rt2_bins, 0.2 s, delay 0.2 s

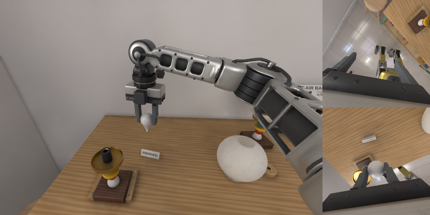R 493 -171 260, 0 0 -100, -69 -73 0, 44. L 284 259 358, 0 0 -100, 0 -100 0, 110. Base. Camera 122 -40 518, 79 -39 -48, -44 -90 0

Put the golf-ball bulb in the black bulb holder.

0 126 166 126 129 128 144 160 128 128 128 128 128 128 0 128 128 128
